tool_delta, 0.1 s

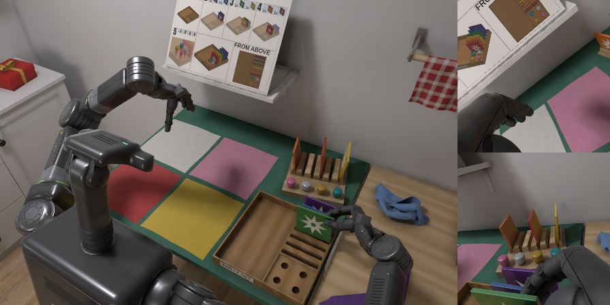R 260 823 621, -67 61 43, 50 -7 86, 2, tips 15 37 125, 24 55 125, 7 53 125, -10 43 56, -22 42 51. L -167 643 875, 0 100 0, -51 0 -86, 96, tips 15 12 123, 21 -106 124, 4 -106 125, -13 -107 122, -28 -104 102. Base. Camera 956, -2 67 74, 100 3 0

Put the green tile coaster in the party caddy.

R496500502500501500498t500515495i499496498m499492496r500499500l500500500 L500500500
